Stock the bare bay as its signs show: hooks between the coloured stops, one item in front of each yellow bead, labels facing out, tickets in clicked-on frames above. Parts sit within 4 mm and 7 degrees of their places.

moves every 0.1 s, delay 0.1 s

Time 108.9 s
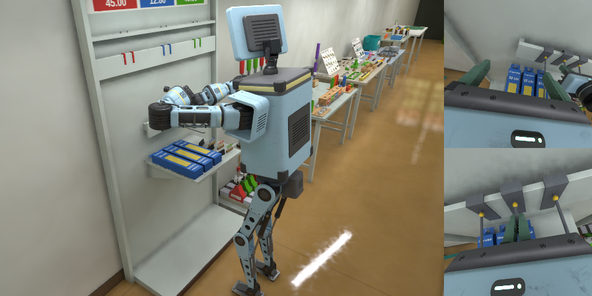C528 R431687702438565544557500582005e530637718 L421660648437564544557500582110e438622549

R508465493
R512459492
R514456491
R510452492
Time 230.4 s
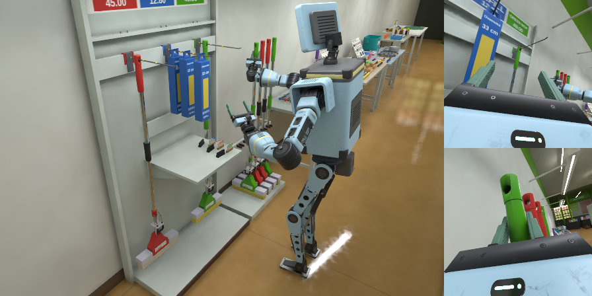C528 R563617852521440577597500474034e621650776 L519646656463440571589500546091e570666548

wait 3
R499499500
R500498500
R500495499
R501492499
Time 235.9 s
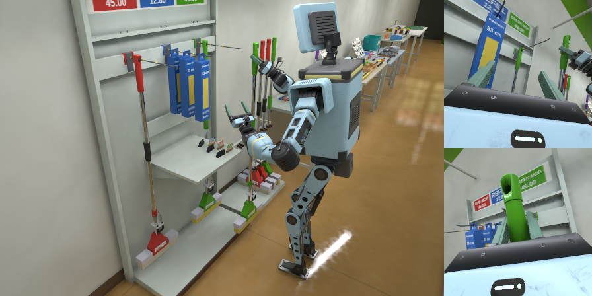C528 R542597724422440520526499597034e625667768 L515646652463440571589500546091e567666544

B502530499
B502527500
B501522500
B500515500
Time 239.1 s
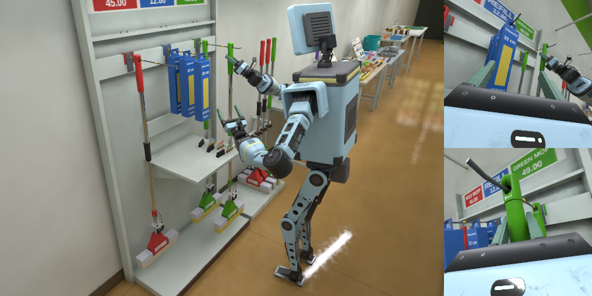C528 R507598729422441521526500597034e610663753 L506646639463440571589500546091e557666531

R473498520e489488495
R473498519e487489493
R474498518e487489492
R477500515e488490493
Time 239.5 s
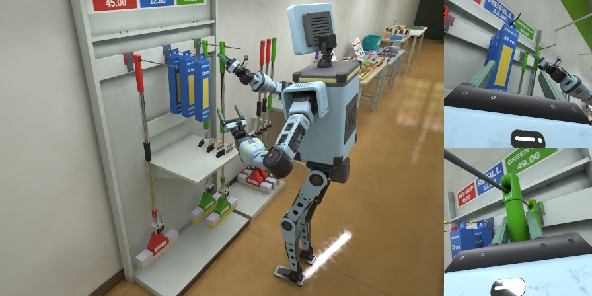C528 R493598739422440521526500597034e605658751 L506646639463440571589500546091e557666531

R483500512e492491494
R489501508
R494501505
hold
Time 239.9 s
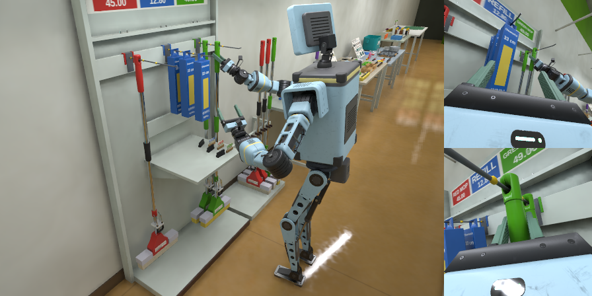C528 R486599744422440521526500597034e601655748 L506646639463440571589500546091e557666531

R499499501
hold
R500498500
hold
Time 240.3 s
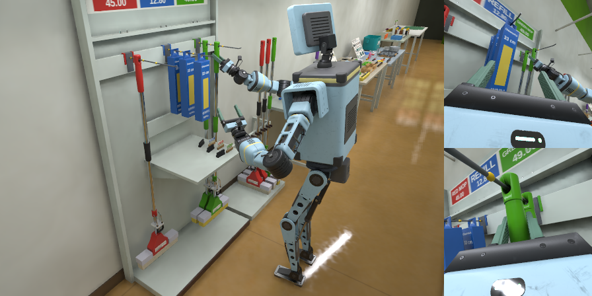C528 R486600744422441521526500597034e601655748 L506646639463440571589500546091e557666531

hold
R500498500500500501500
hold
hold
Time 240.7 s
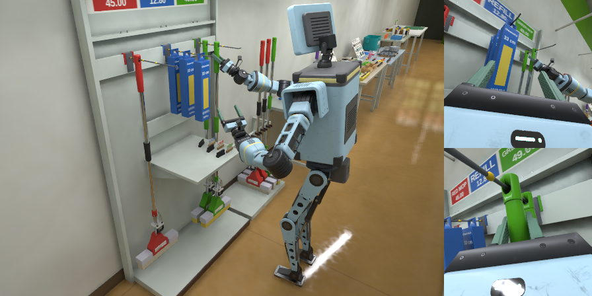C528 R485600744422441521526500597034e601655748 L506646639463440571589500546091e557666531

hold
hold
hold
R501498499
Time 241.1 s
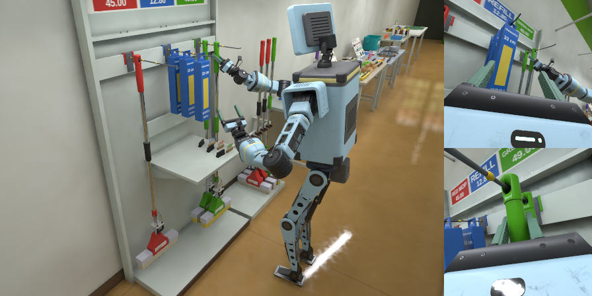C528 R485600744422441521526500597034e601655748 L506646639463440571589500546091e557666531

R501498498
hold
R501499499500500500526
hold
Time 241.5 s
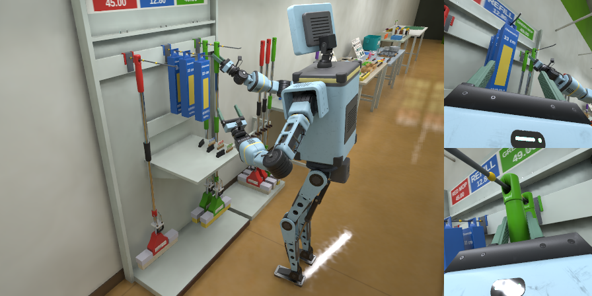C528 R486600744422441521526500597034e601655748 L506646639463440571589500546091e557666531

hold
hold
R500503500
R504502499
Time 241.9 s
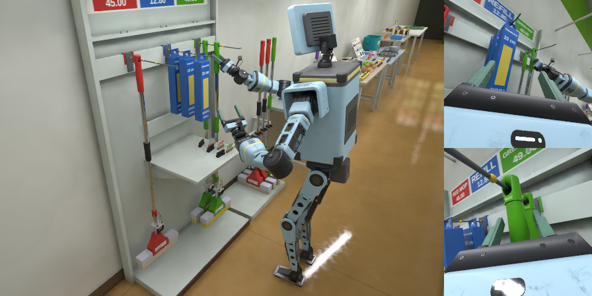C528 R486600744423440521526500597060e601655748 L506646639463440571589500546091e557666531

R510503498
R519506495
R526509493
R530510490
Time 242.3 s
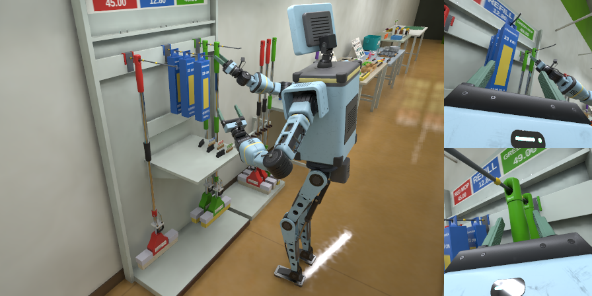C528 R492602742422441521526500597060e604658750 L506646639463440571589500546091e557666531

R532510486500501500500
R533511479501503500500
R534511474501504501500
R534512471500504501500
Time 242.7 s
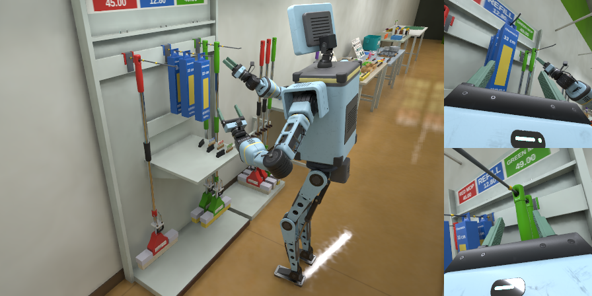C528 R506607735423441523529499596060e613666753 L506646639463440571589500546091e557666531

R534512470500504501500e511517496
R532511471500504501500
R529510473500503501500
R522508479500503501500
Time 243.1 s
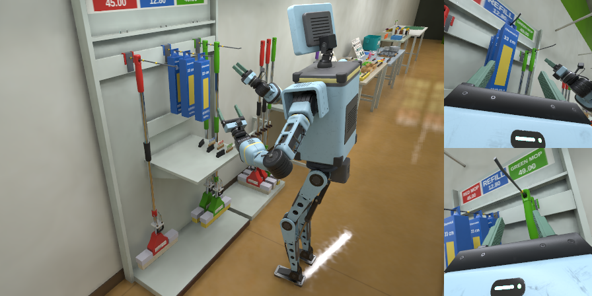C528 R521612723425440528534500594060e618674751 L506646639463440571589500546091e557666531

R514505487
R507502494
hold
R500499500
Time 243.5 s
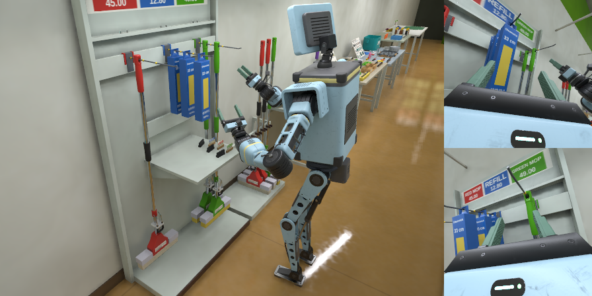C528 R526614718426440529536500593060e620679749 L506646639463440571589500546091e557666531

hold
hold
hold
hold
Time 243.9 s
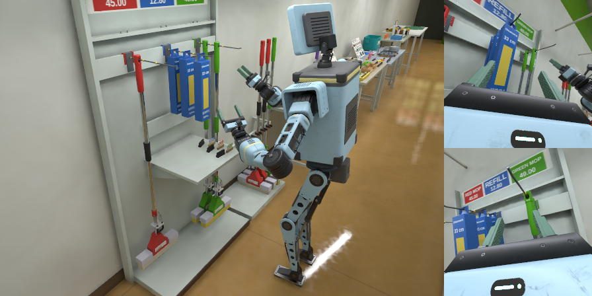C528 R526614718426440529536500593060e620679749 L506646639463440571589500546091e557666531

hold
hold
hold
hold
B500496500
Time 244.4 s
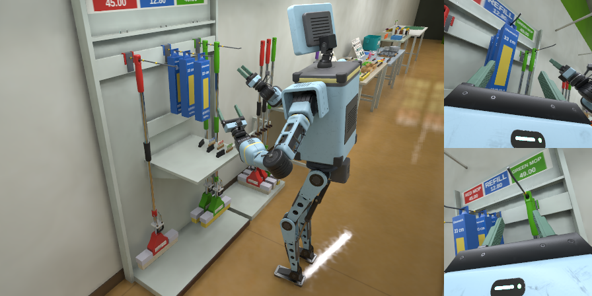C528 R526614718426440529536500593060e620679749 L506646639463440571589500546091e557666531

B500491500
B500485500
B499480500
B499475500
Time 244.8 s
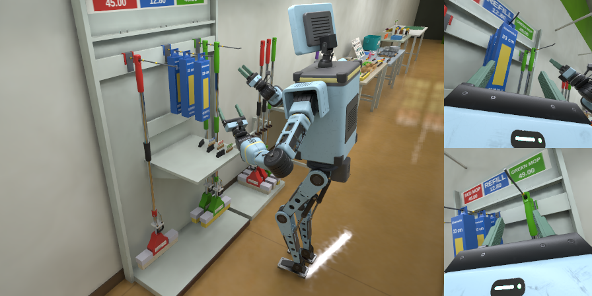C528 R528614720426440529536500593060e621679752 L508646642463440571589500546091e559666534

R501500501 B499471500
B500468501
B500466501
B499464500
